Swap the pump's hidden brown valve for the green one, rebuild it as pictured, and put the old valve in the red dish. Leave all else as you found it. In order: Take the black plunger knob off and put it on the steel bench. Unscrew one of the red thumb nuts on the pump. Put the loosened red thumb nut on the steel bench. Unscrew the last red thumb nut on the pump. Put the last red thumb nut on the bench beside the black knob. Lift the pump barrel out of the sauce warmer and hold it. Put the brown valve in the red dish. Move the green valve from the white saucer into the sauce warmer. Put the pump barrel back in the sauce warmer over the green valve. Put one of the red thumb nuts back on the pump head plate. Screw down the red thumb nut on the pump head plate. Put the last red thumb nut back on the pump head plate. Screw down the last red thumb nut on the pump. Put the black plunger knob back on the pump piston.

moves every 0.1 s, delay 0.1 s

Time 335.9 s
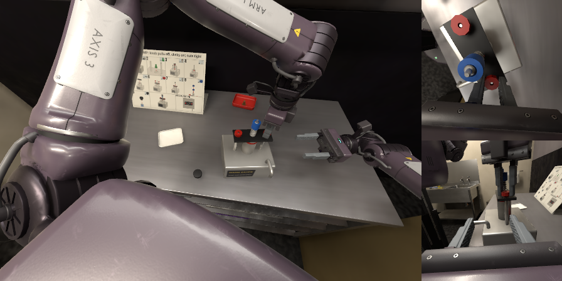C554 R574607322400503498498500600064e611566242 L546603332500600500537500593024e475504318

hold
hold
L498499499500499500510
L498499499500499500509
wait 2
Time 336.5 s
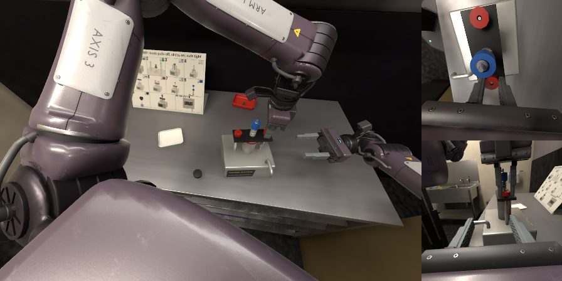C554 R574607322400503498498500600064e611566242 L546603332500600500522500598023e475504318

hold
hold
L499498500
L499489500
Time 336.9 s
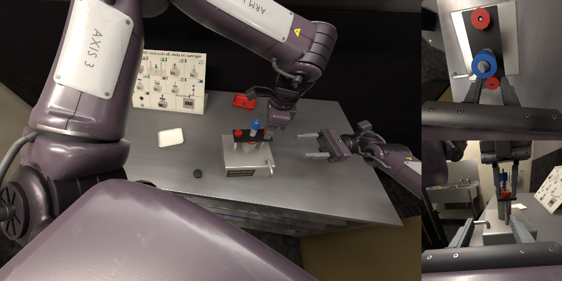C554 R574607322400503498498500600064e611566243 L546603332500600500521500598032e475504318

L497478499500499500522
L493468498500498500500
L487464498500497500500
R498498499 L477468498500496500500
